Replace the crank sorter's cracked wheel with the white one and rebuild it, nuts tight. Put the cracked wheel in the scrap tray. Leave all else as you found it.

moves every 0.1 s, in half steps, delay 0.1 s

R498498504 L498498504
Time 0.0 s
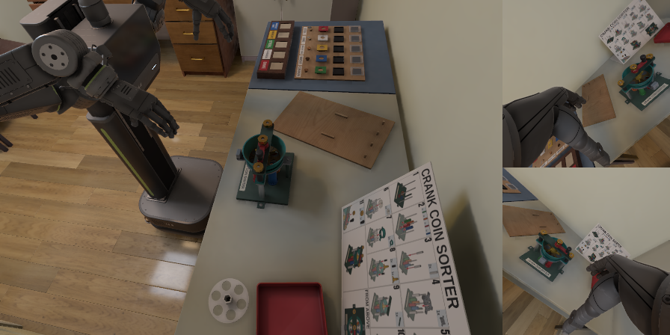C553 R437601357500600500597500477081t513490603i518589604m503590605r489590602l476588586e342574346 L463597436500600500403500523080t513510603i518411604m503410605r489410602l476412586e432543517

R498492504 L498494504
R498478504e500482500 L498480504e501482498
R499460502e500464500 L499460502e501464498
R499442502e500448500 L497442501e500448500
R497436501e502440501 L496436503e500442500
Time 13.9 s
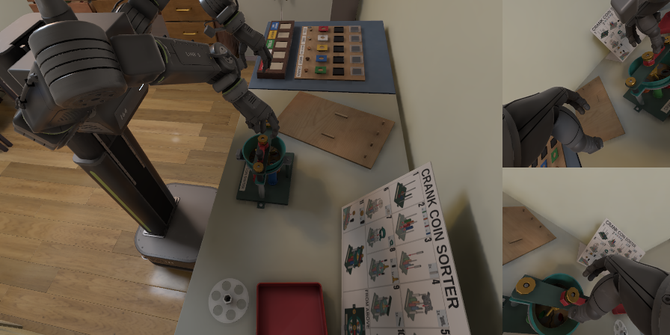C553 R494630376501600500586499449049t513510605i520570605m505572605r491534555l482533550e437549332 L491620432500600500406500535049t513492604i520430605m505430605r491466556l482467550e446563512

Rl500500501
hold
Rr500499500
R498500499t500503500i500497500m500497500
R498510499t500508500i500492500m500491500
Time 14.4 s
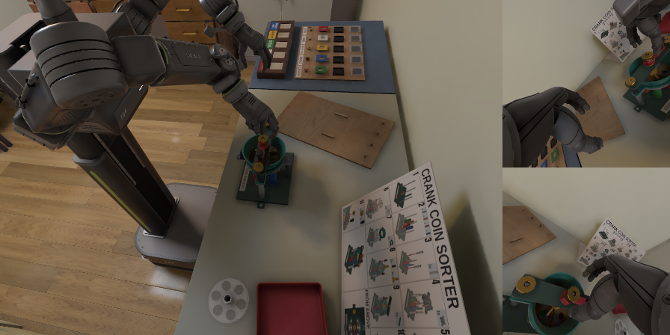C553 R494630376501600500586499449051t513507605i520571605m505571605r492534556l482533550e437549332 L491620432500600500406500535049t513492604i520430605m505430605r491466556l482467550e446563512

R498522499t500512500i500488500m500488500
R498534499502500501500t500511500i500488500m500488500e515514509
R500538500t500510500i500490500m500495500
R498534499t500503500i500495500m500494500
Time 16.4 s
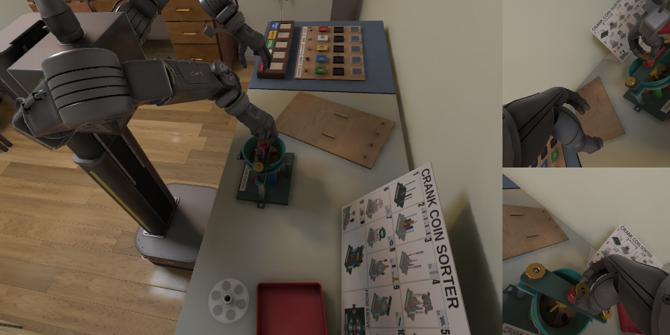C553 R494638376499600500598501480019t516524604i520555605m504555604r492535550l482534545e438557323 L491620432500600500406500535049t513492604i520430605m505430605r491466556l482467550e446563512

R496502500501380498500t497521492i499488496m501490496r500501499e465554404
R496502500501388498500t495522492i498487496
R497502501501406498500
R498500499503436499500t497524491i498486496m500488496r500500499l501501499
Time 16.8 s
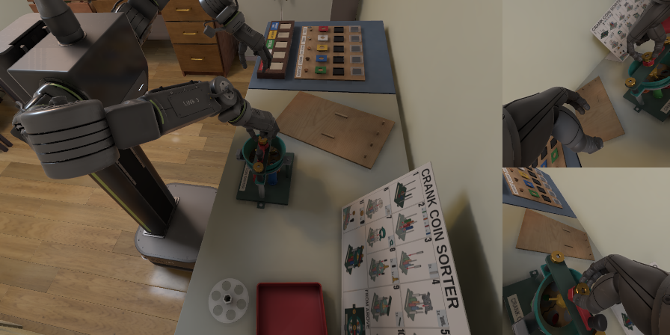C553 R494638376499600499592501539019t514524604i519554605m505556604r492536549l482534544e433563311 L491619432500600500406500535049t513492604i520430605m505430605r491466556l482467550e446563512

Rt500525490m499487495
hold
Rt501523491i498489496m500487495r500501499l500500499
Rt500521492i498490496m500489496
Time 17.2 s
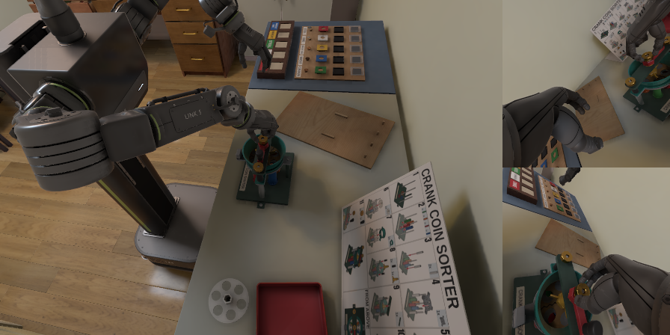C553 R494638376499600500585500552019t513523604i520554605m505556605r492536548l482535543e432564309 L491619432500600500406500535049t513492604i520430605m505430605r491466556l482467550e446563512

Rt500519494i498491497m500490497
Rt500519494
Rt500520493i499491497
Rt500515495i499493498m500492497
R501502498t500505499i500498499m500497499
Rt500499500i500501500m500501500
Rt500499500i500501500
Rt499499500i499502500m500502500
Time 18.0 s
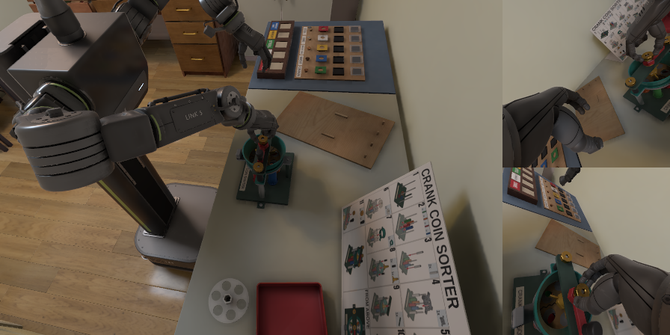C553 R494638376499600500585500552023t513521604i520555605m505557605r492536547l482535543e432564309 L491620432500600500406500535049t513492604i520430605m505430605r491466556l482467550e446563512

Rt500499500i499503500m500503500
R500500500t499495500i500507500m500506500r500499501l500500501
R503500504t499489499i500512500m500511500r500500503l501498502
R512500508t500485500i500515500m500515500r500499504l500498504
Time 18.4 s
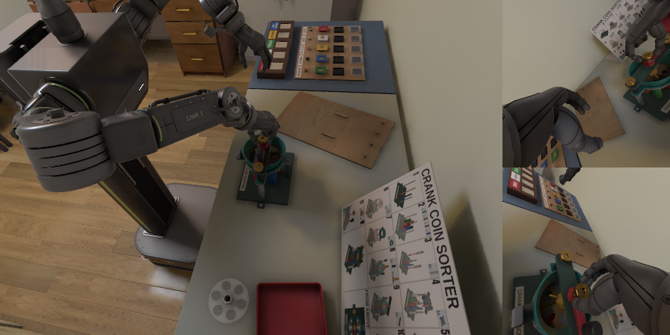C553 R495638376499600500585500552032t513517604i519560605m505562605r492536548l482535543e432565309 L491620432500600500406500535049t513492604i520430605m505430605r491466556l482467550e446563512

R531500504i500512500m500511500r500499502l500499503
R551500500r500498503
R559498506t500498500r500499504l500500501
R555498519l500500501
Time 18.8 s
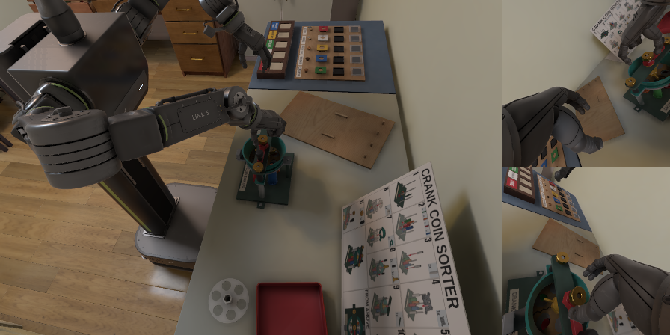C553 R500638377499600500585501552059t513503604i520574605m505575605r492534552l482533547e435566312 L491619432500600500406500535049t513492604i520430605m505430605r491466556l482467550e446563512

R539498536t500504500l500500501
R517498548r500500501l500500501
R491498549t504505501l500500501e516488532
R469498538t507504501l501500502
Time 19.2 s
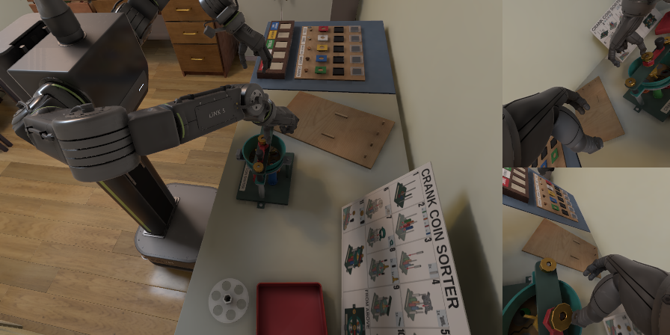C553 R506638381499600500585501552058t507504604i520574605m505575605r492534555l482533548e439567317 L491620431500600500406500535049t513492604i520430605m505430605r491466556l482467550e446563512

R451498515t508501501
R449498492t507498500
R460498468t503497500
R479500455t500496500
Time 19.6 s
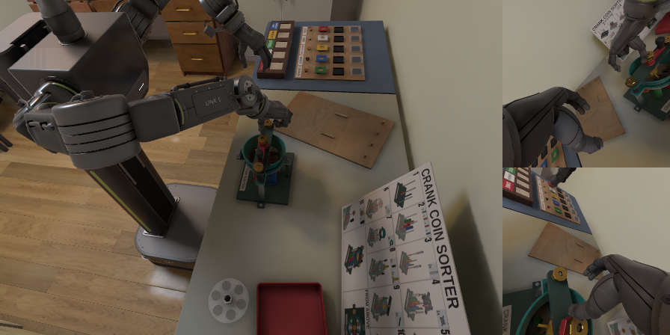C553 R500638384500600500585500552055t516507605i520574605m505575605r492534555l483533550e437565316 L491619432500600499406500535049t513492604i520430605m505430605r491466556l482467550e446563512

R505502456500500500500t497496500
R526500464t494496500e497508492
R543500485t492499500
R548500507t492504500
